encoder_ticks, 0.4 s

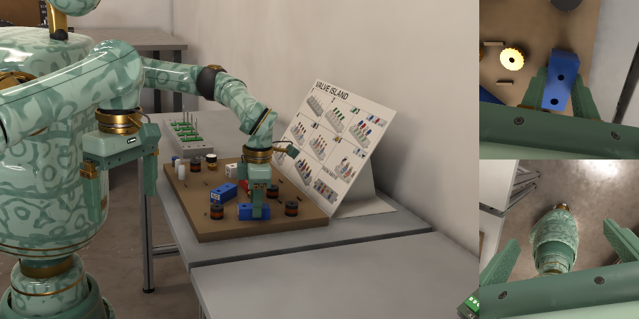R joints 139 86 -108 138 -117 128 -141, 311 -341 182, 0 0 -100, -50 -86 0, 110. L joints 94 6 -94 75 117 -101 110, 520 -13 24, 1 0 -100, 16 -99 0, 31. Torso joints 289. Base. Camera 531 -1057 520, -5 94 -34, 100 6 3
3633,3022,821,3619,715,3504,439,110,3119,2115,979,2900,3381,894,3297,31,289,0,0,2048

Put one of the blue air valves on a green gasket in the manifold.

3633,3022,821,3620,716,3504,441,110,3173,2145,987,2949,3443,858,3329,21,289,0,0,2048
